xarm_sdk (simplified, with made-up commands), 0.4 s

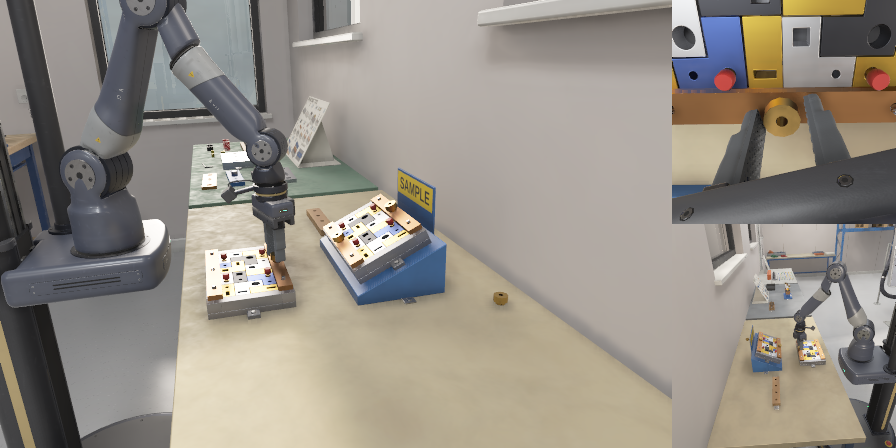R 407 -149 63, 1 0 -100, -28 96 0, 33. Base. Camera 296 -1138 457, 23 92 -32, 97 -25 -3
arm.set_servo_cartesian([406.8, -148.8, 63.4, -179.9, 0.3, -164.0])
arm.set_gripper_position(258)
base.move(0.0, 0.0, 0.0)

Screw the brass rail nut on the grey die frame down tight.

arm.set_servo_cartesian([406.2, -148.9, 63.5, -179.7, 0.1, -109.2])
base.move(0.0, 0.1, 0.0)
